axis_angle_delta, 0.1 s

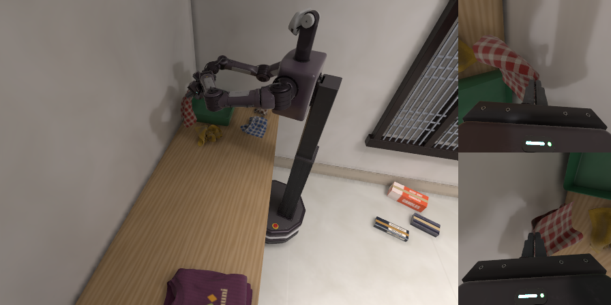R 750 -45 308, 58 49 -65, -63 -23 -74, 2. L 716 39 308, 76 0 -64, 63 23 74, 2. Base. Camera -121 1149 1145, 30 -64 -70, -89 -45 2

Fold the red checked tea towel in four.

right position: 0.0 0.0 -0.1; rotation: -0.25 0.19 -0.95 0.4; gripper: 0.0
left position: 0.0 0.1 0.0; rotation: 0.78 0.26 0.56 0.1; gripper: 0.0
base: 1.8 -5.2 -1.7
